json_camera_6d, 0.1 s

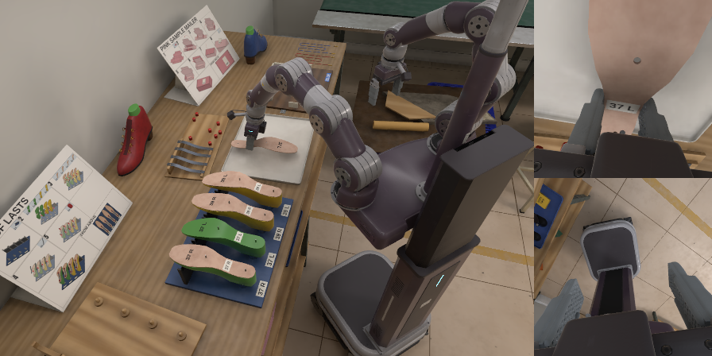R 408 -286 1347, 5 66 75, 88 -39 29, 94. L -62 -138 1520, -13 63 77, -21 74 -64, 39. Base. Camera 1946, -4 -66 -75
{"right": {"position": [0.408, -0.286, 1.347], "rotation": [-0.482, -0.640, 0.598, 0.875, -0.387, 0.290], "gripper": 0.094}, "left": {"position": [-0.062, -0.138, 1.520], "rotation": [0.968, 0.247, -0.038, -0.213, 0.740, -0.638], "gripper": 0.039}, "base": [0.000, 0.000, 0.000]}

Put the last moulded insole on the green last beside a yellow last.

{"right": {"position": [0.409, -0.286, 1.346], "rotation": [-0.482, -0.641, 0.598, 0.875, -0.387, 0.291], "gripper": 0.094}, "left": {"position": [-0.066, -0.140, 1.476], "rotation": [0.991, 0.115, 0.071, -0.039, 0.748, -0.662], "gripper": 0.030}, "base": [0.000, 0.000, 0.000]}
